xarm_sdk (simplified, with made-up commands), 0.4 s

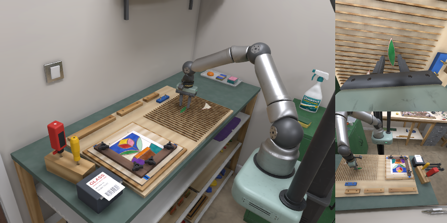R 601 -190 61, 0 0 -100, 98 22 0, 36. Base. Camera -21 929 762, 47 -72 -51, -80 -59 8
arm.set_servo_cartesian([601.1, -189.5, 61.3, -179.9, 0.0, 102.8])
arm.set_gripper_position(278)
base.move(0.0, 0.0, 0.0)

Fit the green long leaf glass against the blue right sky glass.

arm.set_servo_cartesian([602.1, -187.1, 37.7, -179.9, 0.0, 102.8])
